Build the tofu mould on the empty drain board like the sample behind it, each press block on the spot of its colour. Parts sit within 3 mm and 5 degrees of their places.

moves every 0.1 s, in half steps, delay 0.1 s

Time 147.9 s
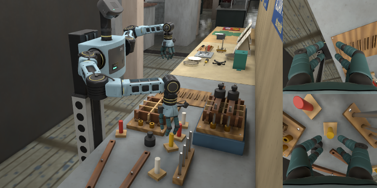C523 R529647491500600500532500405038t519473631i519527631m481527631r481473631e453594489 L547619702500600501573500431028t518522631i519478631m481478631r481521631e477579730

R497498499 L497498499
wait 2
R499508498
R500518500
R500532500
R500540500
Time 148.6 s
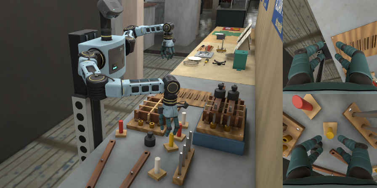C523 R529648491500600500531500405038t519473631i519527631m481527631r481473631e453595489 L547619702500600501573500431028t518522631i519478631m481478631r481521631e477579730

R500538500
R498530501
hold
hold
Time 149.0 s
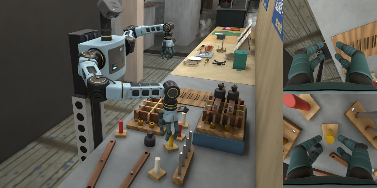C523 R530654491500600500532500405038t519473631i519527631m481527631r481473631e453597489 L547619702500600501573500431028t518522631i519478631m481478631r481521631e477579730

hold
hold
Rt500506500i500494500m500493500r500506500
Rt500512500i500488500m500487500r500512500
Rt500512500i500488500m500487500r500512500
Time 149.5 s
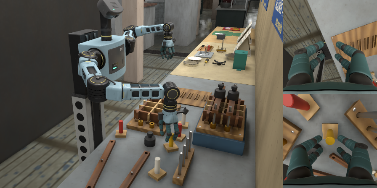C523 R530655491500600500532500405037t519473631i519527631m481527631r481473631e453597489 L547619702500600501573500431028t518522631i519478631m481478631r481521631e477579730

Rt500511500i500488500m500489500r500512500
Rt500505498i500492497m500491496r500508497
Rt500513493i500478489m500480489r500519490
Rt500521488i500466480m500471481r500528482
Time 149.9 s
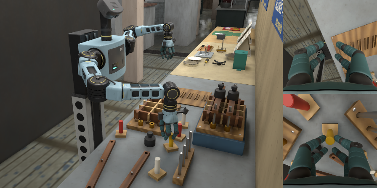C523 R530655491500600500532500405017t519484632i519518632m481513631r481486631e453597489 L547619702500600501573500431028t518522631i519478631m481478631r481521631e477579730

R497486499t500523488i500466479m500475483r500525483
R498468501t500523489i500465479m500476485r500524485
R498436505500502500500t500523489m500477485
R498408516500504500500
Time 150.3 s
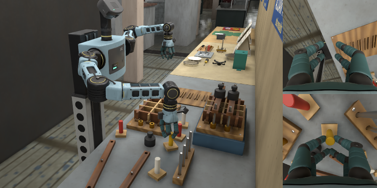C523 R530654491500600500531500405014t519485630i519516631m481504626r481494627e453596489 L547619702500600501573500431028t518522631i519478631m481478631r481521631e477579730

R499388539500508500500
R499382564500514500500
R498394592498520501500
R498410614498526501500e533468512
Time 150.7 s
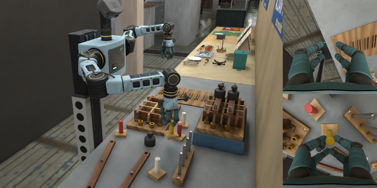C523 R530640495500600500529500404014t519485630i519516631m481504627r481494627e454592489 L547619702500600501573500431028t518522631i519478631m481478631r481521631e477579730

R497432632499530503500e542472517
R497450642501532502500
R496466649501534502500
R497478651500534500500
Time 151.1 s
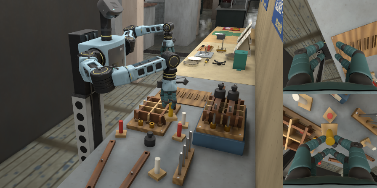C523 R530626515500600499513499401014t519485630i519516631m481504627r481494627e459587491 L547619702500600501573500431028t518522631i519478631m481478631r481521631e477579730

R497488653500536500500e562478539
R495494654500536500500e568476547
R495498654500536500500e571478555
R495500654503534501500i500464478e576486566
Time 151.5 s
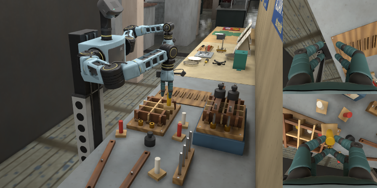C523 R530623539500600498494498400014t519485630i519516631m481504627r481494627e469584497 L547619702500600501573500431028t518522631i519478631m481478631r481521631e477578730

R497500653502534499500e573490571
R497504651502534499500e573492580
R497512642502532499500
R495522628500530500500
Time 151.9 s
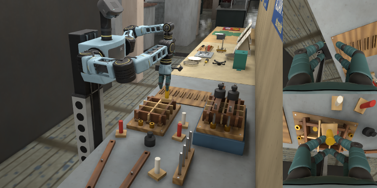C523 R530623564499600498475498403014t519485630i519516631m481504627r481494627e481582508 L547619702500600501573500431028t518522631i519478631m481478631r481521631e477579730

R496536597500524500500
R496548567502516499500
R496546536
R495538515502504499500
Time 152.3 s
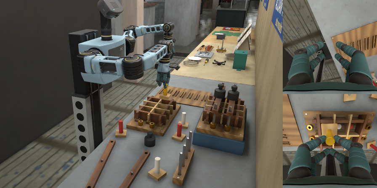C523 R530627580499600498463497407014t519485630i519516631m481504627r481494627e489583519 L547619703500600501573500431028t518522631i519478631m481478631r481521631e477579730

R496524506
hold
R497504499
hold
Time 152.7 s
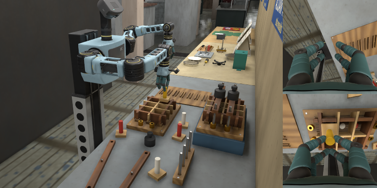C523 R530633583499600498460498408014t519485630i519516631m481504627r481494627e489585520 L547619702500600501573500431028t518522631i519478631m481478631r481521631e477579730

hold
hold
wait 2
R499500498498498501500
R501502497498496501500
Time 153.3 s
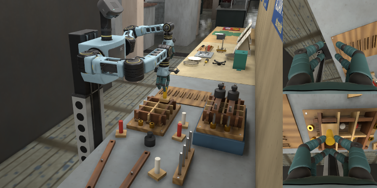C523 R530633583499600498460498408014t519485630i519516631m481504627r481494627e489586519 L547619702500600501573500431028t518522631i519478631m481478631r481521631e477579730

R501504497
R499506498
R497506499
R497508499
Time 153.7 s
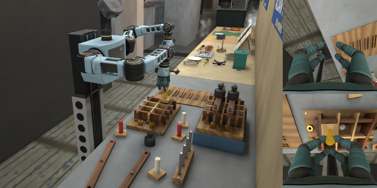C523 R530634583498600498462497408014t519485630i519516631m481504627r481494627e490586520 L547619702500600501573500431028t518522631i519478631m481478631r481521631e477579730

R497508499
R497512499
R497512499
R497514499t500522490i500464477
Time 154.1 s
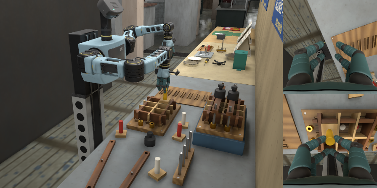C523 R530636583498600498462497408014t519485630i519516631m481504627r481494627e490586520 L547619702500600501573500431028t518522631i519478631m481478631r481521631e477579730

R497514499
R497514499
R497514499
R497514497
